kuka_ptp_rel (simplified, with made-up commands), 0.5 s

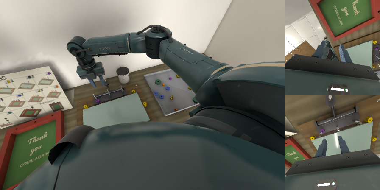R joints 88 9 -94 67 -91 85 -109, 536 -18 975, 1 0 -100, -23 -97 0, 37. L joints 91 87 -85 129 -86 96 -93, 317 351 1043, -1 0 -100, 71 -71 -1, 45. Torso joints 446. Base. Head -31 53. Camera 93 -38 1366, 52 -31 -80, -51 -86 0

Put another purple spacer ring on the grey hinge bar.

R: PTP_REL {A1 -1.42, A2 23.62, A3 -1.34, A4 19.70, A5 -2.67, A6 -2.65, A7 6.64}
L: PTP_REL {A1 -0.02, A2 0.07, A3 -0.02, A4 -0.01, A5 -0.02, A6 -0.05, A7 -0.07}
